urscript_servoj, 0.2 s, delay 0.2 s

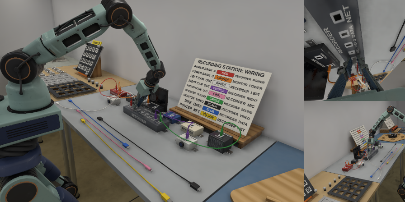R joints 29 56 28 93 16 44 -114, 557 71 69, -1 57 -82, -100 -1 0, 20. Torso joints 370. Base. Camera -103 -822 533, 61 70 -37, 76 -64 3
servoj([0.5115, 0.9687, 0.4916, 1.6151, 0.2778, 0.7677, -1.9818])
rq_move(218)
set_torso([0.370])
set_base([0.000, 0.000, 0.0000])

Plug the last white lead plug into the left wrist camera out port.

servoj([0.5352, 0.8752, 0.4870, 1.6460, 0.2860, 0.8017, -1.9332])
